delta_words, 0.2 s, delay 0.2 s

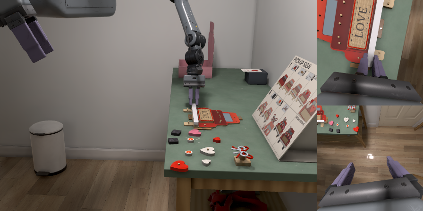R -248 95 687, 43 90 6, 16 -1 -99, 94. L 160 420 1386, -2 93 -37, -100 0 6, 17. Camera 456, 0 30 95, 100 0 0

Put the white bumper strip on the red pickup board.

R right 0 L down 7 close 9
